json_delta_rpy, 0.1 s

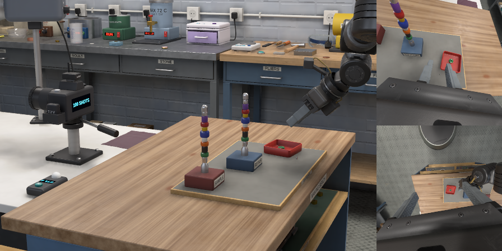R 450 -81 386, 0 0 -100, 0 100 0, 110. L 615 46 123, 67 -23 -71, -33 -94 0, 31. Camera 486 1609 517, 25 -94 -25, -97 -25 -1

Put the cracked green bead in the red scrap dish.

{"left": {"position": {"x": -5.0, "y": 9.0, "z": 4.5}}}
